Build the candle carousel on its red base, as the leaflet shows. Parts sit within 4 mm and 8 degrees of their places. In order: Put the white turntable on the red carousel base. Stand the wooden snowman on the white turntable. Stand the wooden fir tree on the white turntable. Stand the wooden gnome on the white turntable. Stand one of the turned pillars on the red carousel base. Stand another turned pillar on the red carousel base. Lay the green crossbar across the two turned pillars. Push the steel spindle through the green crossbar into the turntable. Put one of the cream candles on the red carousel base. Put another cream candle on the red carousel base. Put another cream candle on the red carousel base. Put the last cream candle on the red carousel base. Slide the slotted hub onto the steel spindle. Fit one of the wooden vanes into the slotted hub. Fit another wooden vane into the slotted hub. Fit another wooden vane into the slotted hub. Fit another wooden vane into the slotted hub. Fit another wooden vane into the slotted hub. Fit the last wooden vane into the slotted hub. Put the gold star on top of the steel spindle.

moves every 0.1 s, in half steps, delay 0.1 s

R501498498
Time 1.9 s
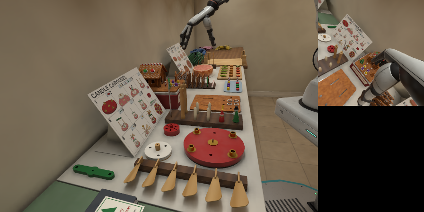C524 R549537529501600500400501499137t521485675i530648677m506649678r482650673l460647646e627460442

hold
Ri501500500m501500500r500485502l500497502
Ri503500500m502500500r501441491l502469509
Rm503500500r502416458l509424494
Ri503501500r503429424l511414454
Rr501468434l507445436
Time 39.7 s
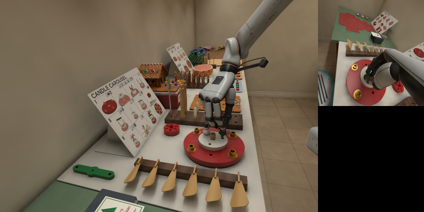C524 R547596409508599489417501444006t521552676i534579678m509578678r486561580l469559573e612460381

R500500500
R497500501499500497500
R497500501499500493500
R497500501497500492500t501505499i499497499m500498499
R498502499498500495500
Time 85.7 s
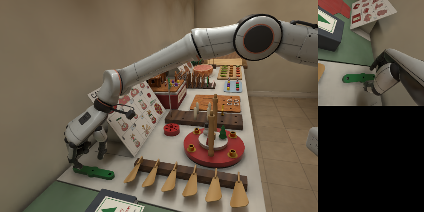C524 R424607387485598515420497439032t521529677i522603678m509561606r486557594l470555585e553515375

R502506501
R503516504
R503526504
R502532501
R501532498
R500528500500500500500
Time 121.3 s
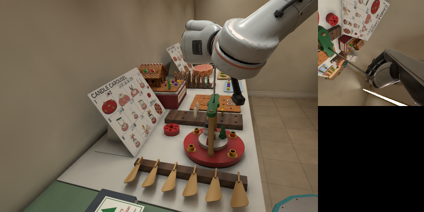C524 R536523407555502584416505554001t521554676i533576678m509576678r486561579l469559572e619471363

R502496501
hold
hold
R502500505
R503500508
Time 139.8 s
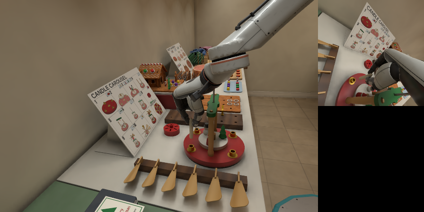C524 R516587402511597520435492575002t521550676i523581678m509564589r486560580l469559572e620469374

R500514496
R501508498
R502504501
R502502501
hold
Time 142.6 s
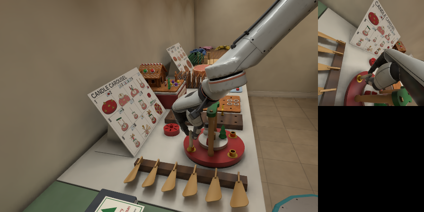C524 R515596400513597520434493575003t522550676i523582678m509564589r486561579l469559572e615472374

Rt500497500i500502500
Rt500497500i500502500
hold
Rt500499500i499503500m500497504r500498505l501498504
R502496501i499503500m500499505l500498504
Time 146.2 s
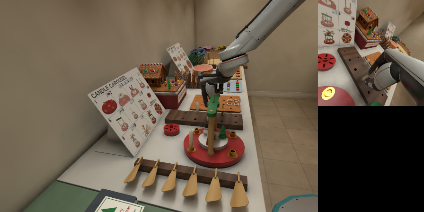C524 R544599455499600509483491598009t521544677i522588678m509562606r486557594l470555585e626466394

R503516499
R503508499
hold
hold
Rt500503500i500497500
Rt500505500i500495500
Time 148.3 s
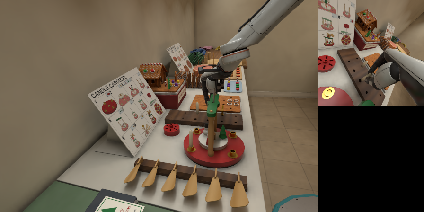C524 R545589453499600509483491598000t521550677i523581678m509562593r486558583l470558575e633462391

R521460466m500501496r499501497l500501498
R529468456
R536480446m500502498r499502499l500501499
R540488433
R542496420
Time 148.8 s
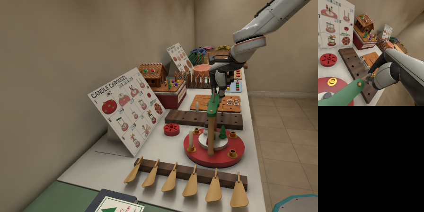C524 R552582443498600509483491598001t521550677i523581678m509564590r486559580l469559572e642458386

R539500412r500502499
R529504411
R516504410496500498500
R501504409
R487504406
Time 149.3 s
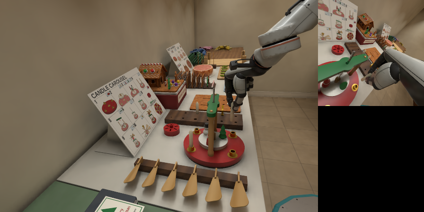C524 R560582416498600509483490598001t521550677i523581678m509564589r486561579l469560572e651455379

R474506409
R464508411
R467510423
R470514434
R477518453
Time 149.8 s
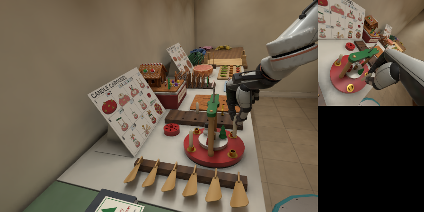C524 R552584394499600509483491598001t521550677i523581678m509564589r486561579l469560572e642458373

R482522464
R490522479
R496518491
R499512497
R501508498
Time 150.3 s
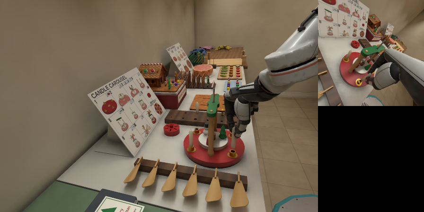C524 R549590388499600508483492598001t521550677i523581678m509564589r486561579l469560572e636460370

R502504501
R502502501
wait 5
R501498503
hold
hold
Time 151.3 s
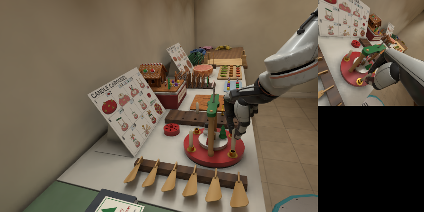C524 R549590388499600508483492598001t521550677i523581678m509564589r486561579l469560572e636460370

hold
R502502501
R502504501
R500504500
R500502500
R502504501
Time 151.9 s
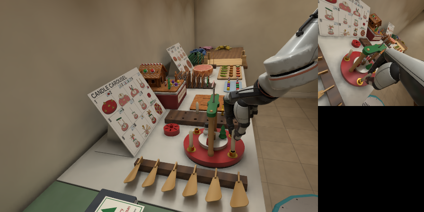C524 R549592388499600508483492598001t521550677i523581678m509564589r486561579l469560572e635461370

R502506501
R502506501
R502506501
R502504501
R502502501
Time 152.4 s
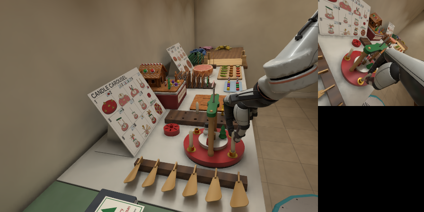C524 R549593388499600508483492598001t521550676i523581678m509564589r486561579l469560572e634461370

hold
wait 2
R502502501
R502506501
R501510503
R501510503
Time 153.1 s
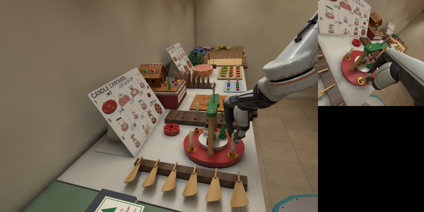C524 R549595388499600508483492598001t521550676i523581678m509564589r486561579l469560572e633462369

R502508501
R502506501t501506498i501495498
Rt500502500i500498500
Rt500499500i500501500
Rt500498500i500501500
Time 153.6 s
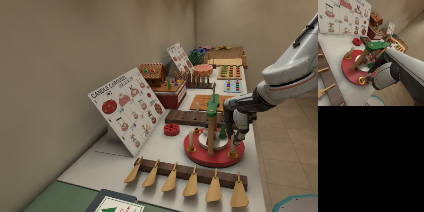C524 R549597388499600508483492598001t521550676i523581678m509564589r486561579l469560572e632462369

Rt500498500i500502500
Rt500498500i499503500
Rt500496500i499504500
Rt500497500i499504500m500498504r500498503l501498503
Rm500497506r500496505l500498505
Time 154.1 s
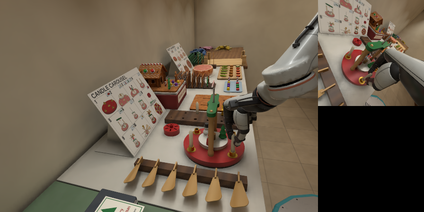C524 R549597388499600508483492598008t521546677i522585678m509564589r486561579l469559572e632462369

Rm499499511r500497509l501497508
R502496501m499500509r500499505l501498507
R502486501r500500503l501500504
R502472501t500503500i500497500m500500506r500499506l501499505
R502452501i501495499m500500503l501500503
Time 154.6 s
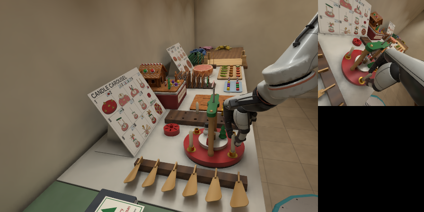C524 R549595388499600508483492598009t521545677i522587679m509562602r486558588l469556581e634461370

R502436501t501507499i501492498m500500499r500500501l501500499
R502420501t500501500i500499500m500500501r500500501l500500501
R502414501i499502500r500500501
R502422501498500499500
R502434505i500502500
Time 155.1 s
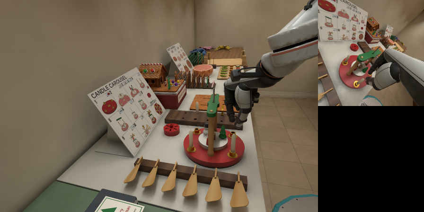C524 R549575388498600508483492598003t521549676i522583678m509562605r486557593l470555585e646456373

R500448518500498500500
R498464535500496500500
R495472555500492500500
R491476572501486503500
R492480583500478504500
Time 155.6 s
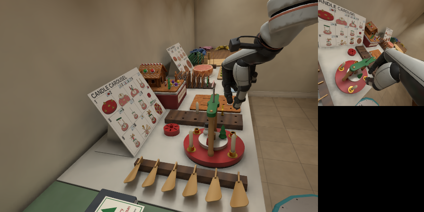C524 R548564397498600507478493597004t521548677i523584678m509562606r486557594l470555585e653454377

R493484590499470506500
R493490586498466508500
R495494582498464508500
R495498578499464506500
R494502575498464508500
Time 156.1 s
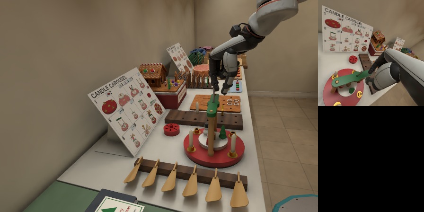C524 R544561419493600502450494586004t521548677i523584678m509562606r486557594l470555585e663453380

R494508571498468508500
R495510569498470508500
R495508555499474506500
R496506543500482504500
R497506532500486504500
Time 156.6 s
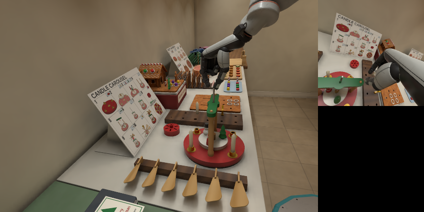C524 R542563436489599497427494569004t521548677i523584678m509562606r486557594l470555585e660453384

R499508529498486504500
R498506530498486504500
R497506532498486504500
R496508530498486504500
R497508528498486504500
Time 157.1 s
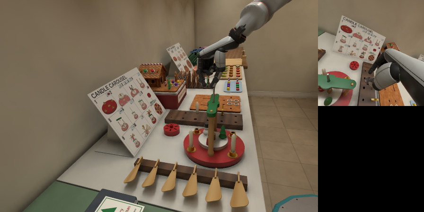C524 R541566445488599493419494558004t521548677i523584678m509562606r486557594l470555585e656454388

R497508528499486502500
R497508528499486502500
R496512534498484504500
R495518542498478504500
R494522548496474504500
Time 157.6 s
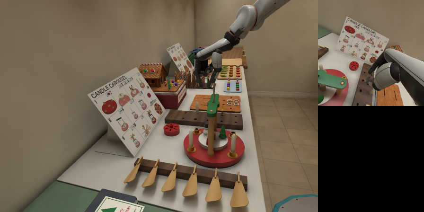C524 R539569453488599490411493546004t521548677i523584678m509562606r486557594l470555585e649457396

R492528556496472504500
R491538567496468504500
R492550565496468503500
R494558562496474503500
R496560547496482503500
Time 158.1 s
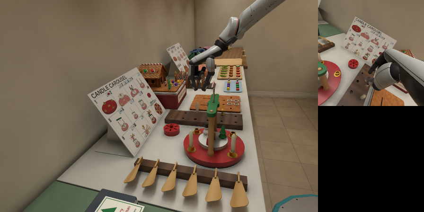C524 R536580470490598483402493519004t521548677i523584678m509562606r486557594l470555585e636469417

R497558532496488503500
R499546515499494502500
R501534507
R504520502
R503510499
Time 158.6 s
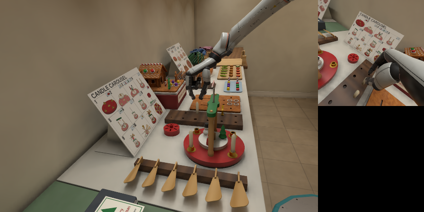C524 R535593476491597480401493511004t521548677i523584678m509562606r486557594l470555585e631477425

R501504498
hold
hold
R504498497
hold
R501502498t500496500i499504500
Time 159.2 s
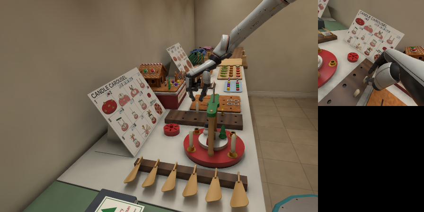C524 R536595476491598480401493511004t521548677i523584678m509562606r486557594l470555585e631477425

R502510496
R503518495502498501500
R503526495
R502528496
R501522498
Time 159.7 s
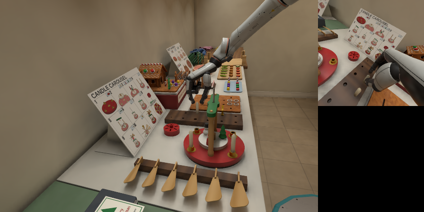C524 R536600476491598481401493510009t521544677i522587678m509562606r486557594l470555585e629479427

R503514499
R503506499
hold
hold
Rt500505500i500498500
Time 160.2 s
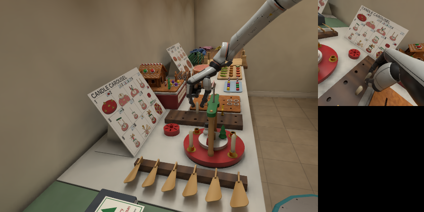C524 R536603476491598481401492510009t521544677i522587678m509562606r486557594l470555585e629480428

Rt500506500i500497500
Ri500497500
Rt500505500i500496500
Rt500504500i500496500
Rt500504500i500496500
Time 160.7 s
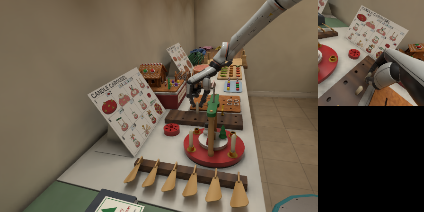C524 R536603476490598481401492510000t521551677i522584678m509562606r486557594l470555585e629480428

Rt500502499i500498499m500500499l501500499
Rt501506498i501494498m500500496r500501496l501501496
R501494498t501507497m500499495r500500496
R501486498t501508498i501493498m500500495r500500496l501501496
R501476498m500500495r500500496l501501496
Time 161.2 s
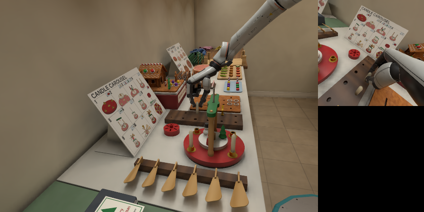C524 R536602476490598481401492510000t521552676i522583678m509562601r486557590l470556581e629479427

R502472496m500500495r500500496
R502468496m500500496r500501496l500501497
R500466491m500500496r500501496l500500497
R498466481500496500500m500500496r500501496l500501497
R495470466500492500500
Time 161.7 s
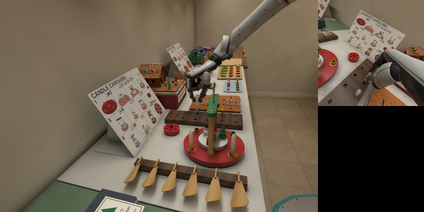C524 R535594474490598481401492509000t521552677i523582678m509562594r486558583l470558575e631476424

R490472453500488500500m500500496r499501497l500501497
R487476440498480499500
R483478431498474499500m500501497r499502498l500501498
R481482421498468499500
R480484414498464499500
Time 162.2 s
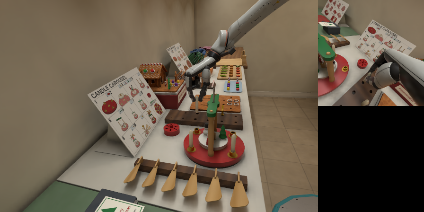C524 R532588457495598479401493489000t521552677i523582678m509563590r486559580l469559572e630473418

R478486413498464499500m500501499r500502499
R480490419498468499500
R483496427497474501500
R487502440497480501500
R491508451498488499500
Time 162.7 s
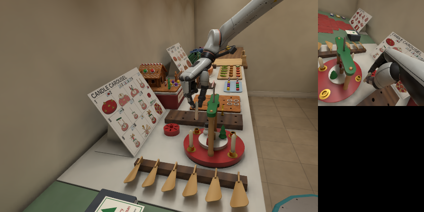C524 R527586436501598479408493463000t521552677i523582678m509564589r486561579l469560572e626473413

R494514463498494499500
R497516479497496501500
R499516488
R500510496
R503506499
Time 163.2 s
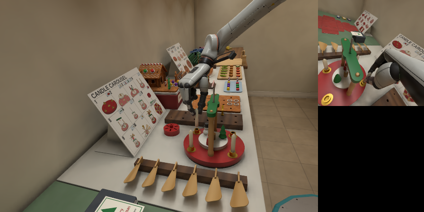C524 R526590431502597478409493459000t521552677i522582678m509564589r486561579l469560572e623474413

hold
R503500499
hold
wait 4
R504496497
hold
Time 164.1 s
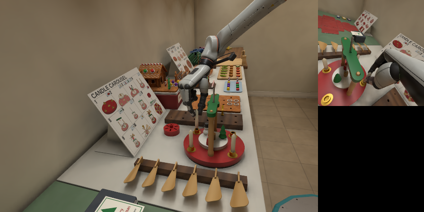C524 R526591431502597478409493459000t521552677i522582678m509564589r486561579l469560572e623474413

hold
R501502498
R501506498
R501508498
R501506498
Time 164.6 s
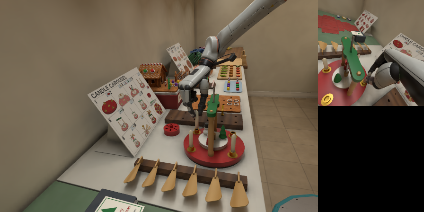C524 R526592430502597478409493459000t521552677i522582678m509564589r486561579l469560572e623475413

R503506499
R503504499
R503504499
hold
hold
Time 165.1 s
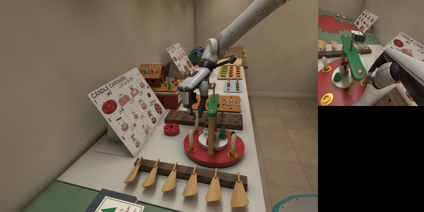C524 R526594430502597478409493460000t521552677i522582678m509564589r486561579l469560572e622475414

hold
R503500499
R503506499
R501510498
R500510500
R502508501
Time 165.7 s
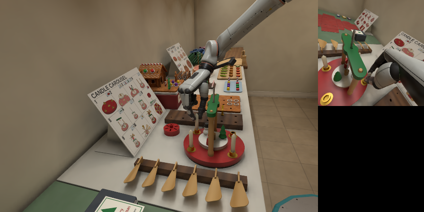C524 R526596430502597478409493459000t521552677i522582678m509564589r486561579l469560572e621476414

R503506499t501506499i501495499
Rt500502500i500498500
Rt500499500i500501500
Rt500498500
Rt500498499i500502499
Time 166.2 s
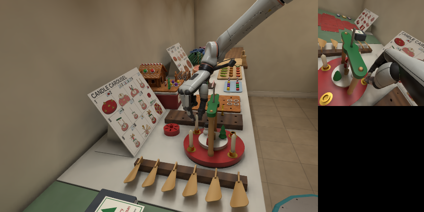C524 R526597430502597478409493459002t521551677i523584678m509564589r486561579l469560572e621477414

Rt500497500i499502500
Rt500496500i499504500
Rt500496500m500500503r500499502l500499502
Ri500501500m500498507r500498506l500498505
Rm500496508r500498505l501496506
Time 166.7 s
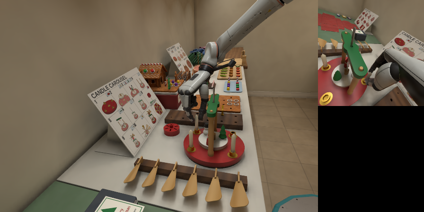C524 R526597430502597478409493459009t521546677i522588678m510563592r486560582l469558574e621477414

R503496499m499500507r500498509l501498507
R503484499i499500500m499501506r500500506l500500505
R504470502502502501500t500503500i500498500m499501509r500499508l501500506
R508456506502504501500i500497499m500500506r500499504
R513452513502506501500t501506498i501493498m500499500r500499499l501500499
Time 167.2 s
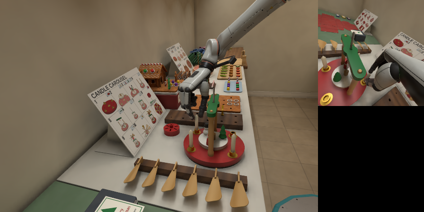C524 R526592431501598478408493461005t521548676i522586678m509562604r486557593l470556584e624474413

R520460523504510502500t501500500i500499500m500500501r500500501l500500501
R527470536506514501500t500503500i500498500m500500499r500500499l500500499
R536484549508522502500t500504499i500496499m500500496r500501496l500500497
R544498560512528504500t500499501i500501501m500500501r500500501l501500501
R549510567514532503500
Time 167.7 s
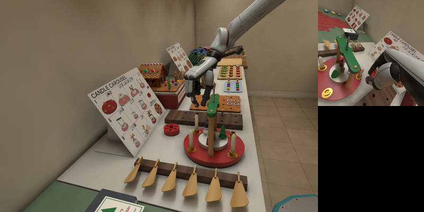C524 R534586443496599485403492477000t522552675i523581677m509562601r486558590l470556581e633467410

R552518571515534501500m500500503r500500503l500500503
R549524567515532501500m500500502r500500501l500500501
R547524566514530498500m500500501
R542522559513524497500
R535518551509516500500
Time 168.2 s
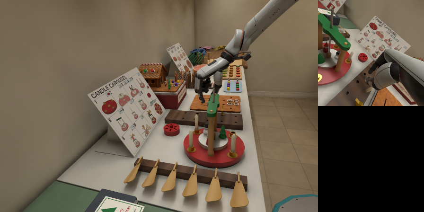C524 R546592463492600498400493505004t522548677i523585678m509562606r486557593l470556585e640464410

R527514536506508501500
R519510525504504500500
R511504514
R505502507501500498500
R503500504
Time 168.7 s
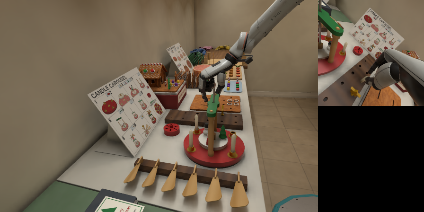C524 R550594470492600501401492509004t522548677i523585678m509562606r486557593l470556585e641465413

hold
hold
hold
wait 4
R499508497t500496500i499504500
R499520497
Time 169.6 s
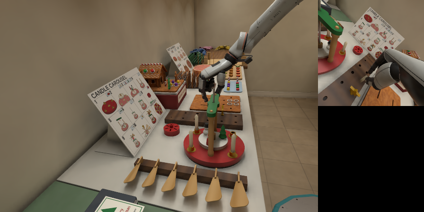C524 R550594470493600501401493509004t522548677i522585678m509562606r486557593l470556585e640465413

R501528498
R501528498
R501524498502502501500
R501518498
hold
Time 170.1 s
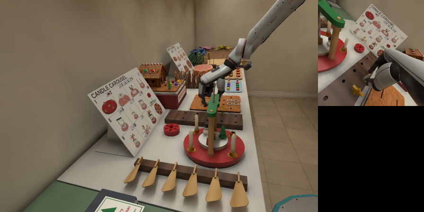C524 R550602470493600501401493509009t521544677i522588678m509562606r486557593l470556585e637468416

hold
R503498499
Rt500505500i501496500
Rt500507500i501494500
Rt500507500i501494500
